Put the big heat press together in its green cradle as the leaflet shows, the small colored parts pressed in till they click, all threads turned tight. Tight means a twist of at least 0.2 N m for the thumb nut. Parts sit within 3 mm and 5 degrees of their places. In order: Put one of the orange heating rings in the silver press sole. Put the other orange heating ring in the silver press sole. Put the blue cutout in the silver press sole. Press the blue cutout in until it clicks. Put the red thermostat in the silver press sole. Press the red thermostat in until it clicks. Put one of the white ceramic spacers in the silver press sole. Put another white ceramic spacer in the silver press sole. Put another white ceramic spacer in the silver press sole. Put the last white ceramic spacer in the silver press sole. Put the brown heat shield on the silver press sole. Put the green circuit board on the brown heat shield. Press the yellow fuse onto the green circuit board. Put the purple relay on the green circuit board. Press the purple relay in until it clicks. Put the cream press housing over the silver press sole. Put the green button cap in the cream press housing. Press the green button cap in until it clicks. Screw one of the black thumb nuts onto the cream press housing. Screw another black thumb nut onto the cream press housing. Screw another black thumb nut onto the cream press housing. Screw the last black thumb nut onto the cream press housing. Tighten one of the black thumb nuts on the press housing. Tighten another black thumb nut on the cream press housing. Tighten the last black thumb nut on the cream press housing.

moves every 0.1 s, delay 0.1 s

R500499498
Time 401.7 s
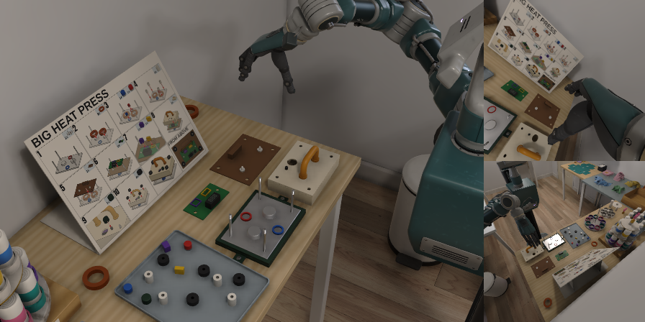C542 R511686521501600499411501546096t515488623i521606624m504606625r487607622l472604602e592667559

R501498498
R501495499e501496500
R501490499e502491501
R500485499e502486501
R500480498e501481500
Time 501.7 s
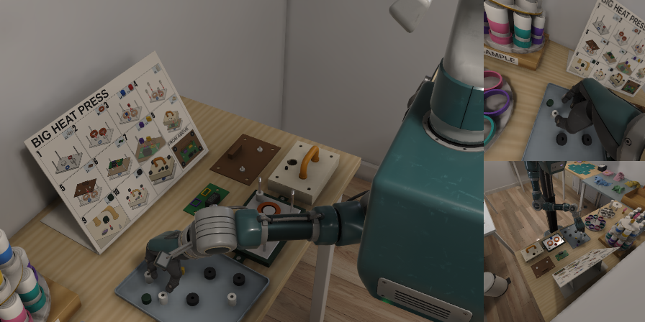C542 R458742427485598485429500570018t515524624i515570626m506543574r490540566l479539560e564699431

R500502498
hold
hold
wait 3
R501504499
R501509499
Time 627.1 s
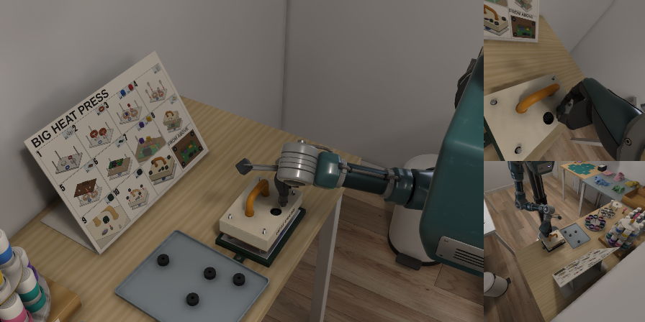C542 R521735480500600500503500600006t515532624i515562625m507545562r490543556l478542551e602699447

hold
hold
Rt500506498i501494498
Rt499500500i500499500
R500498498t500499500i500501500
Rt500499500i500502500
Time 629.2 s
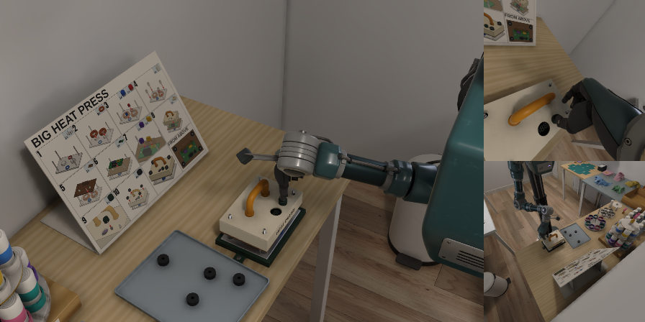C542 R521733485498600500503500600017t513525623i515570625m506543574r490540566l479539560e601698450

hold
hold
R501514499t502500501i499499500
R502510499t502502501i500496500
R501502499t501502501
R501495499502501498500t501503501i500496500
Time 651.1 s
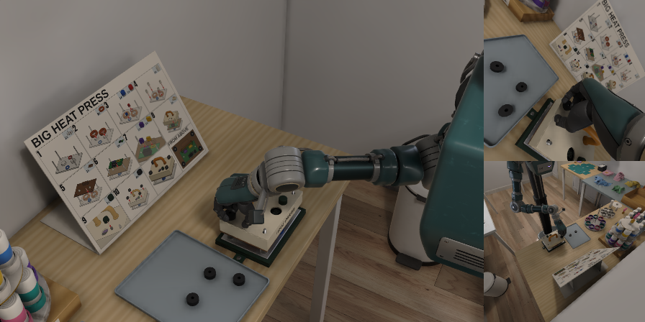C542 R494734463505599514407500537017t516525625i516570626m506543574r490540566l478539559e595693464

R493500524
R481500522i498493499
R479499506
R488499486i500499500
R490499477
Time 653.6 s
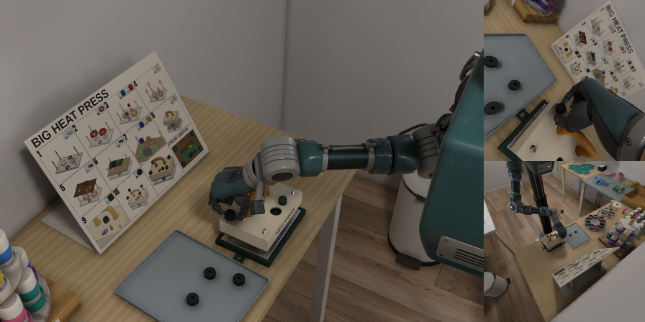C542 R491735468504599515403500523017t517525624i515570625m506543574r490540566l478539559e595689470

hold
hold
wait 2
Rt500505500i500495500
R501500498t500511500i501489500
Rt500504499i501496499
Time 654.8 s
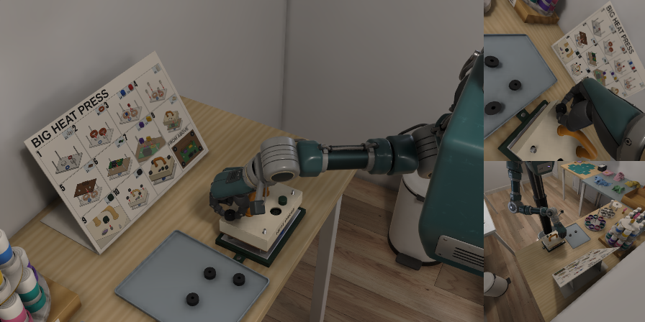C542 R491735468505599514405500531008t513531623i515564625m507544571r490541563l479540557e594691467

R500498499500521500500m500500497l500500498
R500498499501514500500t507525491m500500497r500500497l500501498
R501498499501510500500
R501499499501510500500t509525490m500500497r500501497l500501498
R500499499500510500500
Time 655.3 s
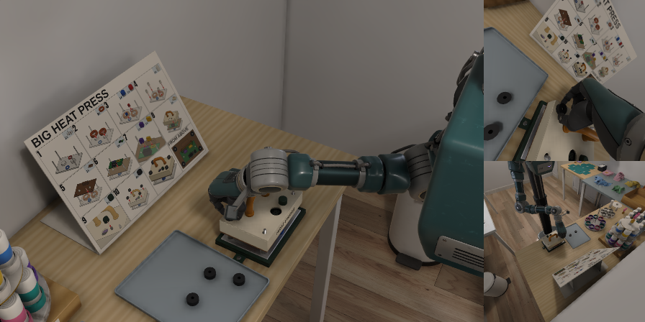C542 R491735468509599512421500561008t511531623i516564625m507544566r490541559l478541554e588695457

R501499499500500500500
Rt510525490m500501498r500501498l500501498
hold
hold
R500499498
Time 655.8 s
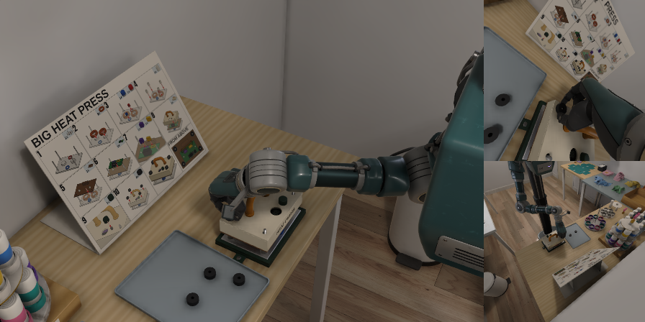C542 R491735468509599512422500562008t513531624i516564625m507545563r490542556l478542551e588695457

Rt508524491i503476491r500501500
Rt504512497i501488497
Rt500499500i501500500r500499500
Ri501501500r500499500
Rt500499500i500501500
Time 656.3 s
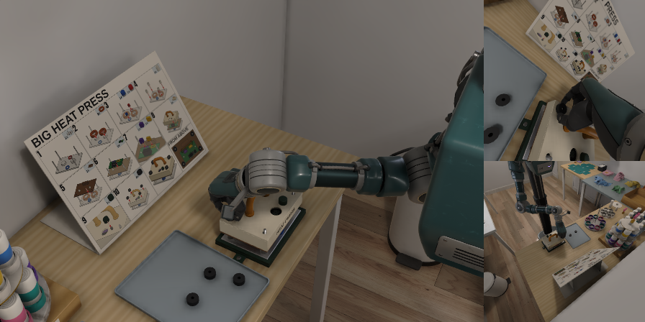C542 R491735468510599512422500562011t512530624i516566625m507545563r490542556l478542551e588695457

R500496498t501498500i500501500
R500491497t501497500i500503500
R496487489499498501500t502491500i500508500m500499505r500499504l500499501
R491487477497496503500i499507500m500500506l501498505
R486492464495494504500i499503500m500500506r500499507l500498504
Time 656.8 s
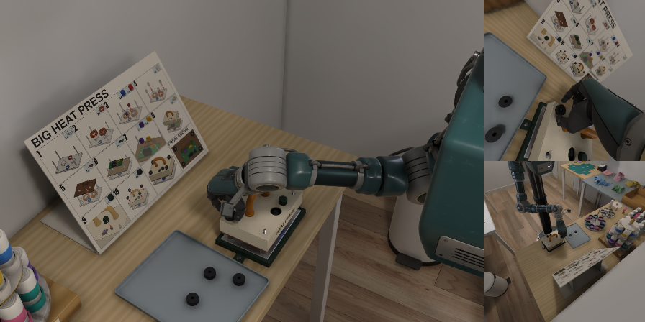C542 R490732465508599511421500561020t514524624i516572625m507544566r490541558l478541551e587695456

R483500456494493504500m500500506l501498506
R483509457494493504500r500500504
R485517463494493504500m500499504l501500504
R490522474495495503500r500500502l500500502e498502492
R494525483e499502494
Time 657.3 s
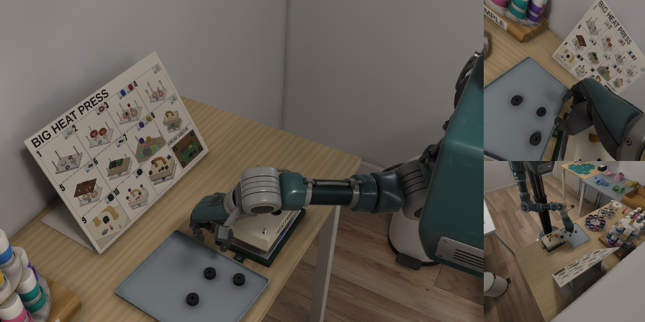C542 R482736445501600501414500551023t514520624i515574625m507543574r490540565l479539559e583698448

R497523491e499501495
R499519495
R500511498
hold
hold
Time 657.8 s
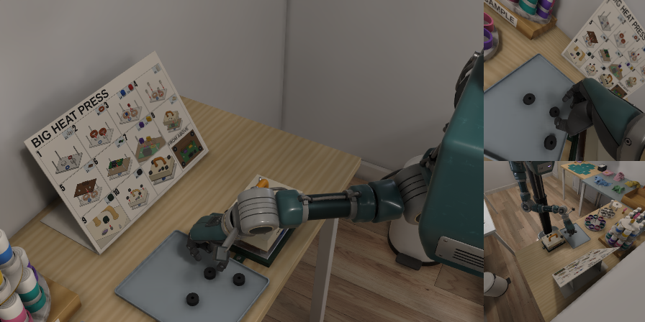C542 R481744442500600500414500551023t514520624i515574625m507543574r490540566l479539559e583698446

hold
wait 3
R500504499
R500509500
R501516500e499499506
R501519500e498497512
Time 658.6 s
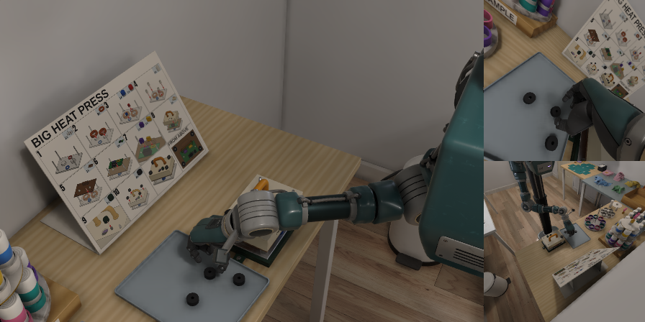C542 R481748442500600500414500551023t514520624i515574625m507543574r490540566l479539559e583698447

R501518501e498497509
R500512500e498499503
hold
R500501498
hold
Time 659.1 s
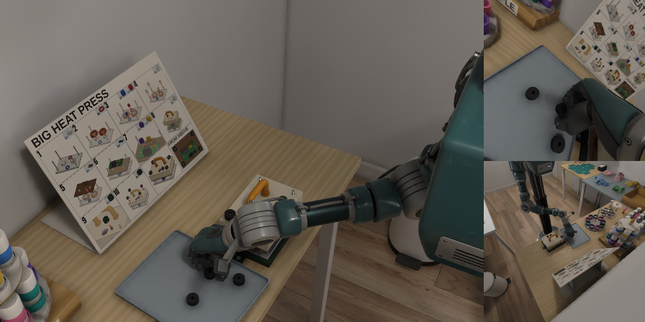C542 R481753443500600500414500551023t514520624i515574625m507543574r490540566l479539559e583698449

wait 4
R501500499t501505501i500495500
Rt501510501i500489500
Rt500511500i500489500
R500499499t500503499i500497499
Rt501507498i501493498m500500498r500500499l500500499
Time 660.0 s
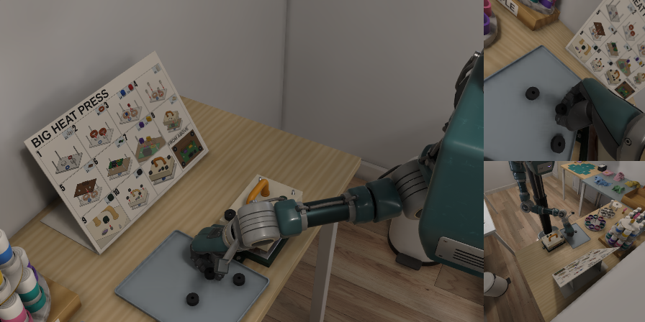C542 R481753443500600500414500551012t515527625i515566626m507543574r490540566l479539559e583698449

Rt501511497i502488497m500500497r500500497l501500497
Rt501512497i501488497m500500497
Rt501513497i501488497m500500497r500500497l501501497
Rm500500497r500500497l501501497
Rt502513497m500500497
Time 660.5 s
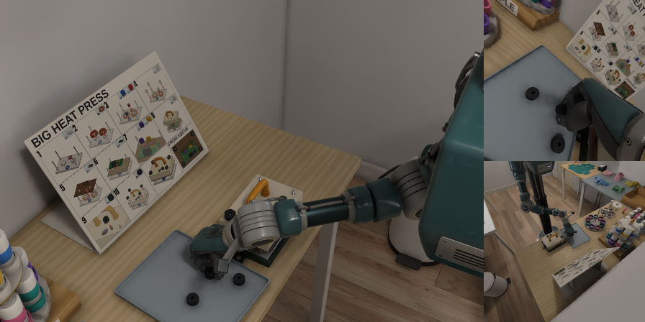C542 R481753443500600500414500551010t515528624i515564625m507543570r491540562l479540555e583698449

Ri502488496m500500497r500500497l500500498
R500499499
R502494499m500500497r499501497l500500498
R504487501500499500500
R512477505500496500500m500500497l500501498
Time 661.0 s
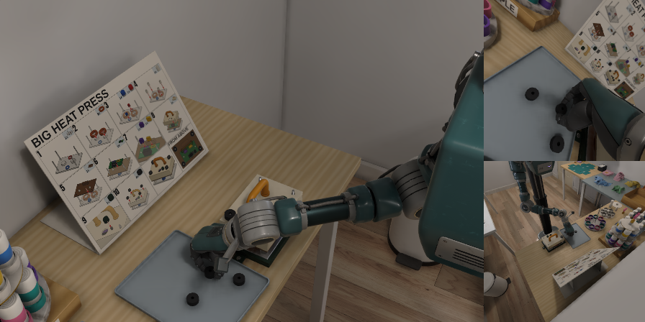C542 R481751443500600500414500550010t515528624i515564625m507543566r490541558l479540552e584698450

R520469509500493500500
R529463513500492500500m500501498r500501499l500501499
R535462515500492500500
R539463517500492499500
R539466517500492499500r500502499l500501500
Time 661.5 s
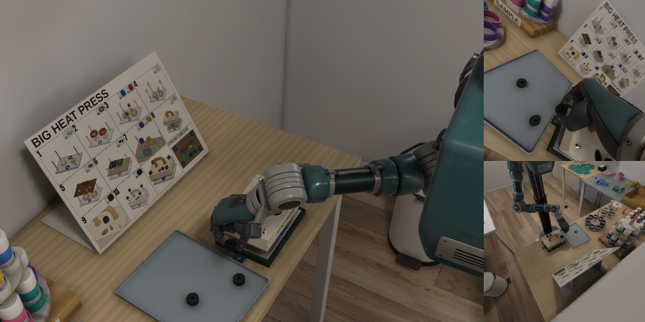C542 R494735449499600500408499540011t515528624i515564625m507544563r490542556l478541551e594694460

R538472517500491499500e536474536
R534480515500490500500
R523492511500493500500
R512503504500496499500
R503505500
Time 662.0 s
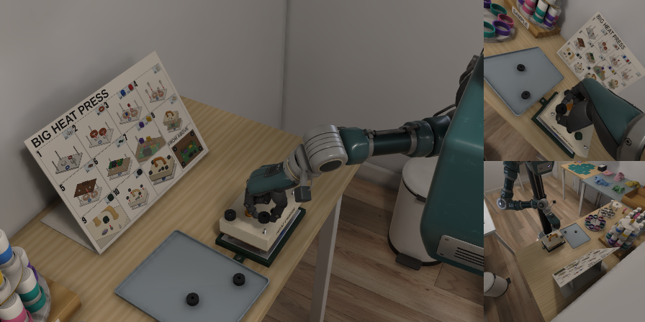C542 R510726457500600500404500527011t515528624i515564625m507544563r490543556l478542551e612683476

R501503499
hold
hold
hold
hold
hold
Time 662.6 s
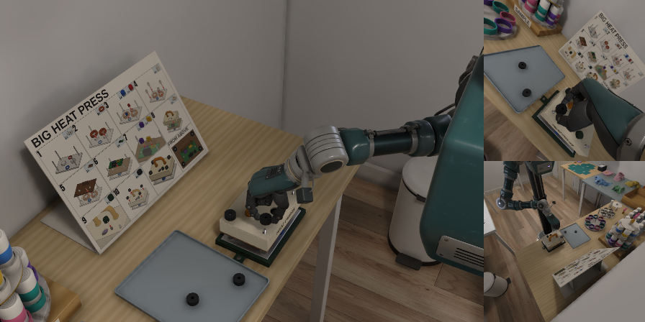C542 R510726457501600500403500526011t515528624i515564625m507544563r490543556l478542551e612682476

hold
hold
R499500499
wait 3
R500503499
R500508499
R500512498
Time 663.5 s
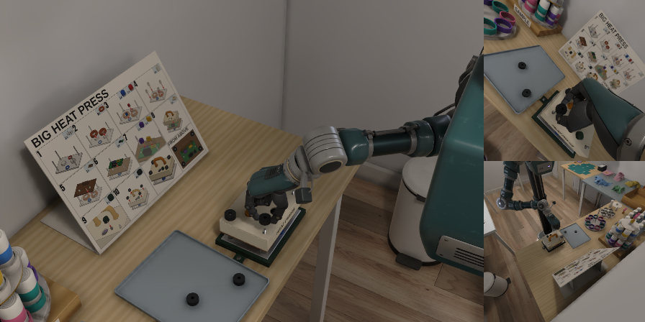C542 R510728458501600500403500526011t515528624i515564625m507544563r490543556l478542551e612683475

R500512498
R500511499
R500508499
R500507499
R500506499
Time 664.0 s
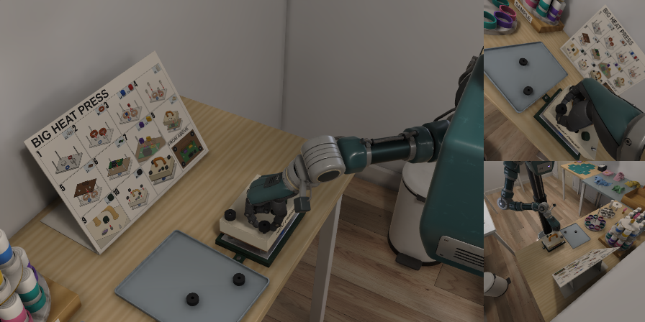C542 R509733457500600500403500526011t515528624i515563625m507544563r490543556l478542551e612684474

hold
R500502498500500501500
Rt503514496i502489497
hold
R500499498t502510497i501492498
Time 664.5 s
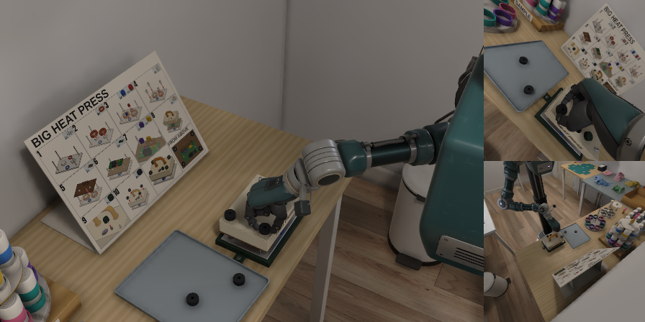C542 R510735458500600500403500526011t515528624i516564625m507544563r490543556l478542551e613684473

Rt501503499i500497499
R500500498501499500500t500499500i499500500
R500500498504495499500t500499500i500501500
R500500497508491499500t500498500i500502500
R500499497510489498500t500498500i500502500
R501499497510488499500t500497500i500503500
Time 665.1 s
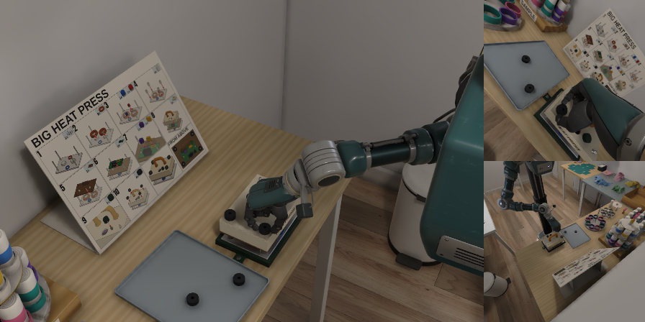C542 R509735457500600507402499518015t514526624i515566625m507544563r490543556l478542551e612684474

R501499498510487499500i500502500
R499499499509488499500m500500502r500499501l500499501
R490498509506493499500i500501500m500499506r500499502l500500503
R482499515t501500500m499498507r500498506l500499504
R488499504i500501500m499500506r500499504
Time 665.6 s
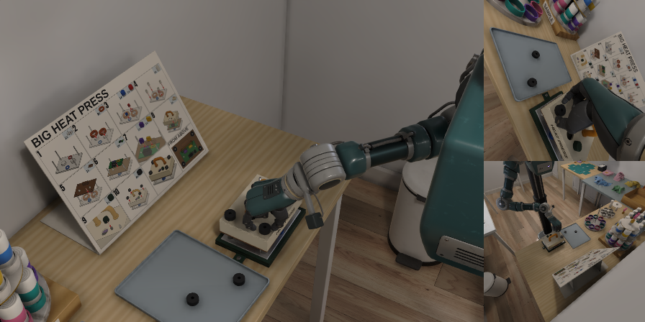C542 R507734460500598521400500500020t515521625i515568625m507544567r490542557l478542553e608682478

R499499485t501504500
R502500472t501504500m500500502r500500502l500500502
R500500470t506504500m500500501
R515499476t510508500m500500501r500500502
R532499489t511514499l501499501
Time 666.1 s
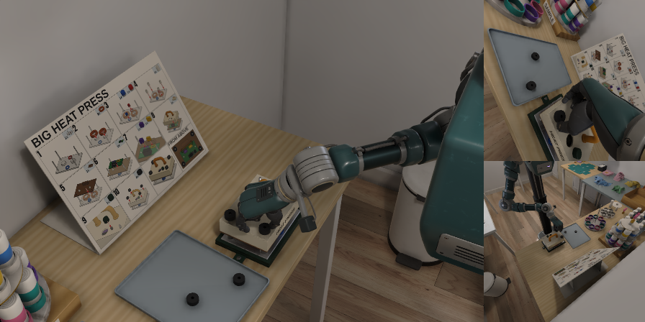C542 R506734453500598521400500500025t512517625i515570625m506543571r490541562l478541557e607685474

R527500508500500500500t503506499m500500501r500500502
R509500520t499500500m500500502
R500500525t497497500l500500501e503485517
R501501528i499499500r500499501
R486501521i499494499
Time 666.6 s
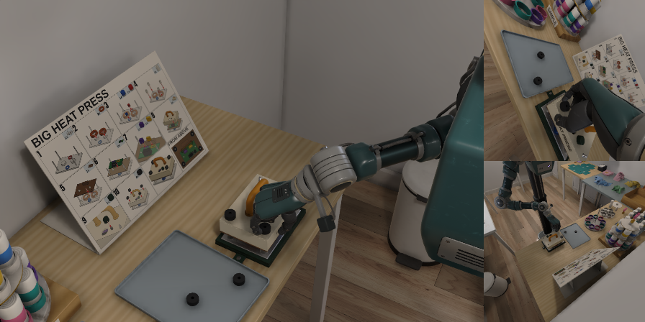C542 R513734458499598521400499499020t516525624i515576626m506543573r490541564l478540558e615678480

R469500505i500493499l500499501
R473498488i500498500r500500501
R492499477
R501500472l501500501
R501500470t507502501
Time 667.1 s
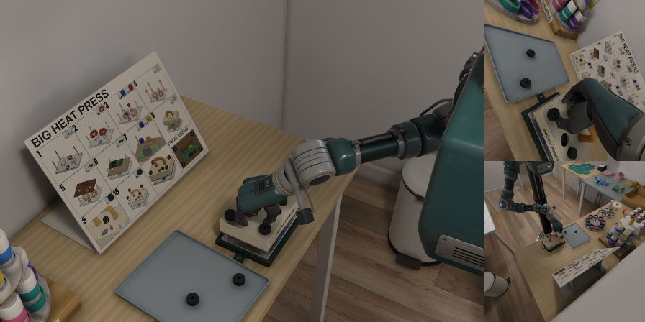C542 R505734460500598521400500500020t509522624i515570625m506543573r490540566l478539559e607682478

R515499477t511507501
R531499490t511512500
R527500508t503505499
R509499520t499500500
R500500525
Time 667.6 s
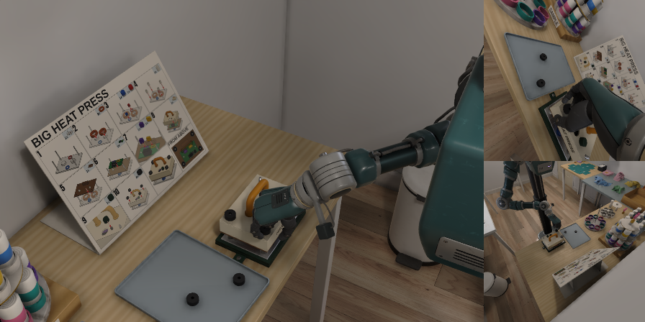C542 R514734453500598521400500500016t518525625i515570625m506543573r490540566l479539560e614682476

R501500528t498499500m500500501
R486501520
R469500505i499493499
R473499488i500498500
R492499478i500500499e490508493
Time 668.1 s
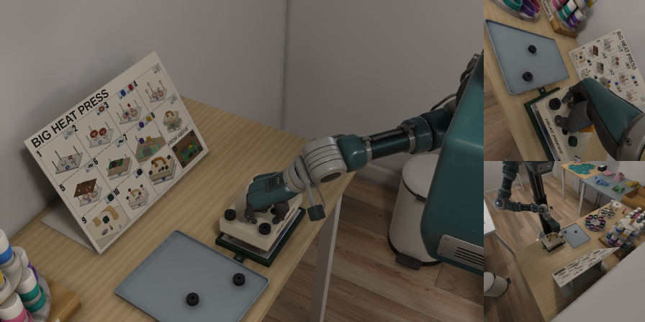C542 R506734462500598521400500500017t515524624i515569625m506543574r490540566l479539560e607682478

R501499472i500501500
R501499470t507502500
R515499476t511506500
R531499490t511512499
R527500509t503505500
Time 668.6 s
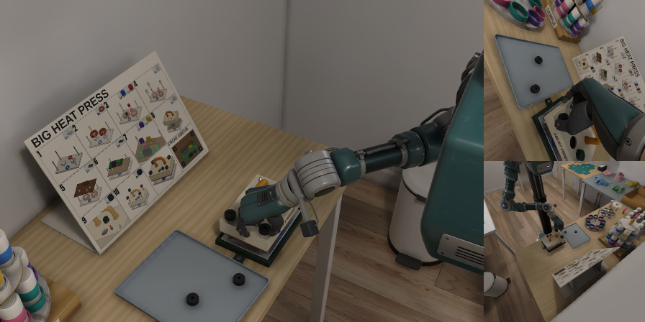C542 R509734452500598521400500500019t516522624i515570625m506543574r490540566l479539560e611683475

R509499520t499500500
R500500525t497499500
R501500527i499497500
R486501520i499493499
R468500505i500492499
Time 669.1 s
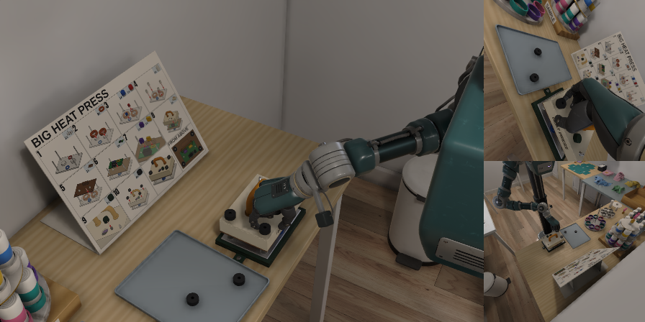C542 R513734462500598521400500500019t515524624i515573626m506543574r490540566l479539560e613678481

R473499488i500498499
R492499477
R501499472i500501500
R501499470t507501500
R516498476t512506500
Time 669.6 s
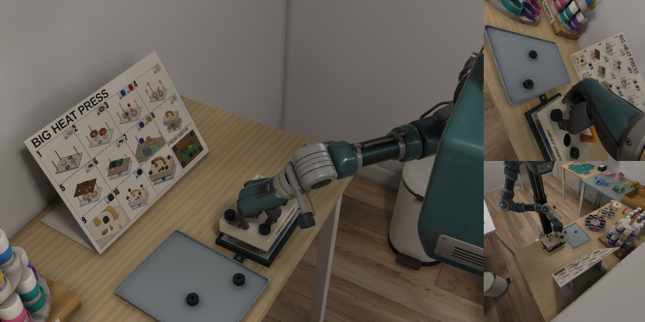C542 R506735458500598521400500500023t505519624i515569625m506543574r490540566l479539560e607683477

R532499490t512512500
R527501509t503505500
R508500520t499501500e509485516
R500499525t497499500
R501500528
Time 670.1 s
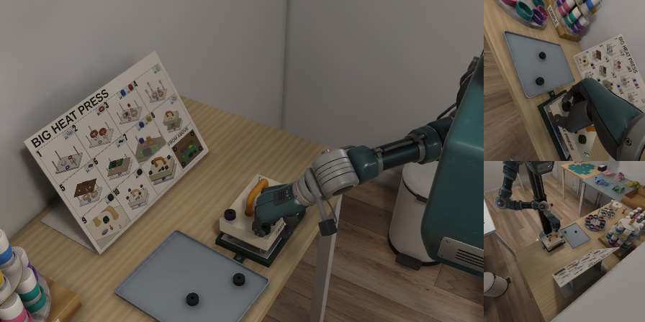C542 R514734454499598520400499500017t517525624i516571625m506543574r490540566l479539560e614681478

R486500521i499493499
R468500505i499492499
R473499488i500498500
R492499477
R501499472i500501500
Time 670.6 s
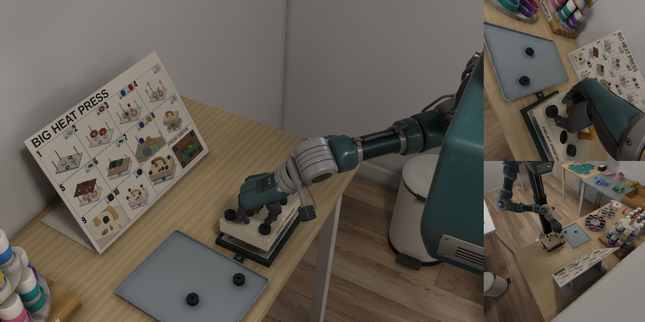C542 R505734461500598521400500500018t512523624i515569625m506543574r490540566l479539560e607682478

R499499472
R505498487t512506500
R514499505t512513499
R514500513t506511499
R508500507t502507499
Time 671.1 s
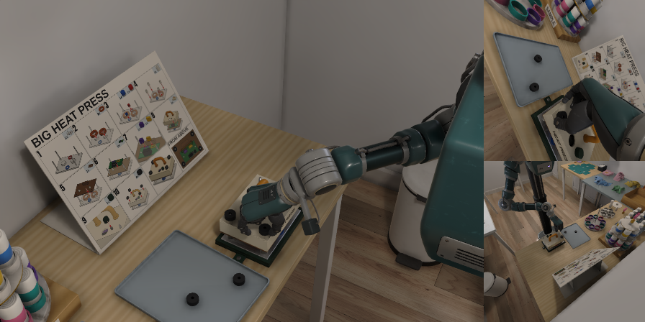C542 R508734455500598521400500500020t517522624i515570625m506543574r490540566l479539560e608683477

Rt498500500
Rt496498500
hold
Rt497498500
hold
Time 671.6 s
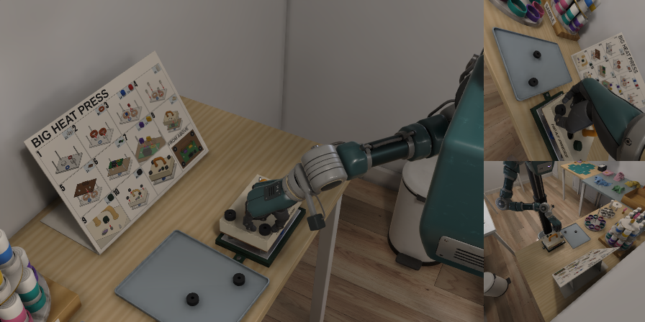C542 R509734457500598521400500500017t515525624i515570625m506543574r490540566l479539560e610681478

hold
Rt500499500
R499500500
R491499509
R484499515
R489499504
R500499485t500504500
